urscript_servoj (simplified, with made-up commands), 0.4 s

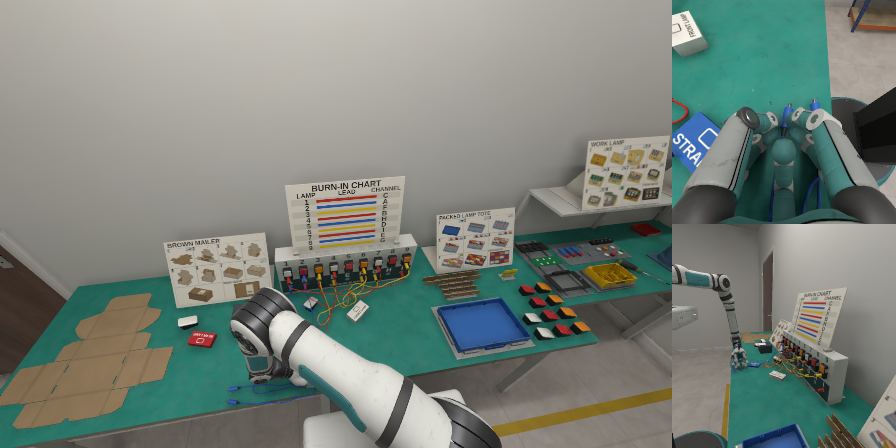R joints -49 77 92 138 -60 135, 389 158 14, 9 -78 -61, -64 43 -64, 18, tips 0 -17 146, 16 -5 147, 9 10 146, 12 -17 93, -13 -6 146. Torso joints 834. Base. Camera 25 176 1010, 76 -12 -64, -16 -99 0
servoj([-0.8555, 1.3513, 1.6018, 2.4064, -1.0409, 2.3516])
rq_move(226)
set_thumb([0.000, -0.017, 0.146])
set_index([0.016, -0.005, 0.147])
set_middle([0.009, 0.010, 0.146])
set_ring([0.012, -0.017, 0.093])
set_little([-0.013, -0.006, 0.146])
set_torso([0.834])
set_base([0.000, 0.000, 0.0000])

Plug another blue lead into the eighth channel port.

servoj([-0.8544, 1.3530, 1.6027, 2.4048, -1.0364, 2.3526])
rq_move(237)
set_middle([0.000, 0.003, 0.141])
set_ring([0.013, -0.017, 0.093])
set_little([-0.006, 0.002, 0.141])
set_base([0.000, 0.000, 0.0002])
